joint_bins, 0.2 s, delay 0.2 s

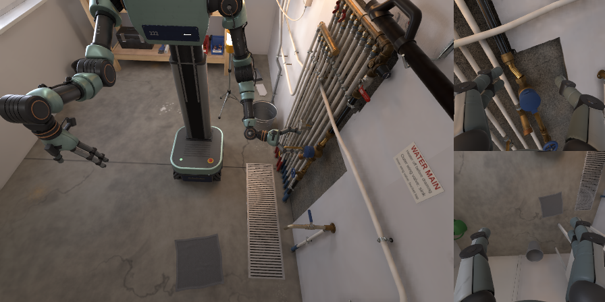R joints 57 0 58 0 -114 -90, 657 -237 1037, 0 0 -100, 0 100 0, 126, tips 0 -75 146, 12 74 147, -12 74 147. L joints -5 15 57 -91 -73 -162, 365 600 819, 26 96 9, 90 -20 -39, 86, tips 0 52 146, 12 -51 147, -12 -51 147. Torso joints 771. Camera 1001 256 1624, -57 -1 -82, -4 100 2

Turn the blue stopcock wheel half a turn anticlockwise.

129 128 127 128 128 128 255 128 128 128 128 128 128 128 128 128 127 129 131 129 128 127 174 128 128 128 128 128 128 128 128 128 113
